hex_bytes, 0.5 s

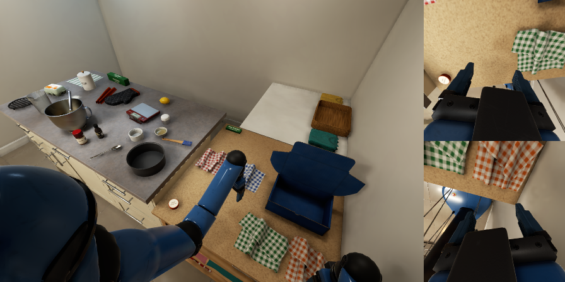R 371 775 122, 0 100 0, 100 0 -6, 84. L 93 760 472, 0 100 1, 64 0 -77, 82. Base. Head 26 43. Camera 962, 0 68 73, 100 0 0

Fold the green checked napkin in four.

90A6E58728107F04A928D6EC99D89A7FB802BA92E5800800800800800
